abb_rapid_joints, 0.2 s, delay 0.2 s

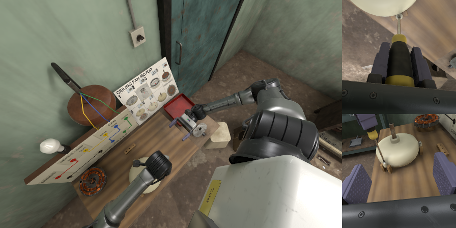R joints -17 62 -33 106 -20 46 -133, 277 -254 1000, 26 96 -9, 96 -26 0, 94. L joints 44 9 -89 118 -134 105 119, 248 -57 1019, 0 1 -100, 28 -96 -1, 29. Torso joints 546. Base. Camera 193 -52 1674, 23 -37 -90, -85 -53 0
T_ROB_R: MoveAbsJ [-17.0,61.7,-32.6,106.3,-19.5,45.7,-132.9], vmax, fine, tool0;
T_ROB_R: g_MoveTo 93.7;
T_ROB_L: MoveAbsJ [43.8,8.6,-89.5,117.8,-134.1,104.6,119.2], vmax, fine, tool0;
T_ROB_L: g_MoveTo 28.9;
Set_torso [546.1];
Set_base [0.0,0.0,0.0];

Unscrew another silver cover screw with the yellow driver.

T_ROB_R: MoveAbsJ [-16.9,61.6,-32.7,106.2,-19.5,45.7,-132.9], vmax, fine, tool0;
T_ROB_L: MoveAbsJ [47.4,8.7,-91.9,118.6,-131.7,102.2,131.0], vmax, fine, tool0;
T_ROB_L: g_MoveTo 0.0;
